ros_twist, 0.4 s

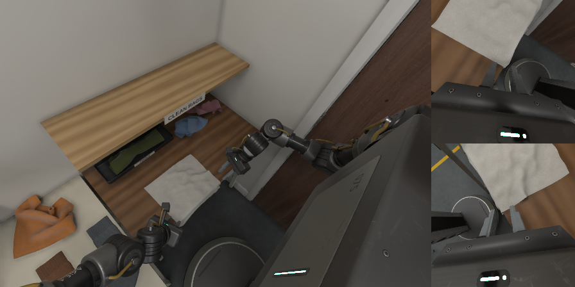R 388 -212 65, 19 53 -83, 94 -35 0, 29. L 389 71 65, 16 -50 -85, -95 -31 0, 29. Camera 224 172 868, 30 -49 -82, -73 -67 13

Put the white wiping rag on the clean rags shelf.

right_twist: {linear: {x: 0.009, y: 0.006, z: -0.013}, angular: {x: -0.03, y: 0.00, z: 0.07}}
right_gripper: {position: 0.029}
left_twist: {linear: {x: 0.012, y: -0.007, z: -0.010}, angular: {x: 0.05, y: 0.01, z: -0.07}}
left_gripper: {position: 0.029}
